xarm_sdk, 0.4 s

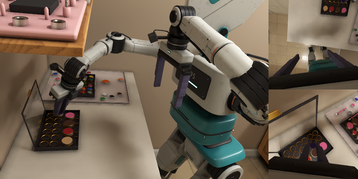R 617 -228 77, 20 -33 -92, -85 -53 0, 25. L 291 64 293, 0 0 -100, 0 -100 0, 128. Base. Camera 713 643 683, -40 -78 -49, -91 40 11
right.set_servo_cartesian([616.7, -227.7, 76.8, 179.8, -22.9, -58.0])
right.set_gripper_position(166)
left.set_servo_cartesian([290.6, 63.8, 293.2, -180.0, -0.1, 0.0])
left.set_gripper_position(850)
base.move(0.0, 0.0, 0.0)

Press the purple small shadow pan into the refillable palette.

right.set_servo_cartesian([648.8, -130.0, 69.0, 180.0, -23.0, -45.3])
right.set_gripper_position(2)
left.set_servo_cartesian([290.5, 63.8, 293.1, -180.0, -0.1, 0.0])
base.move(0.0, -0.1, 0.0)
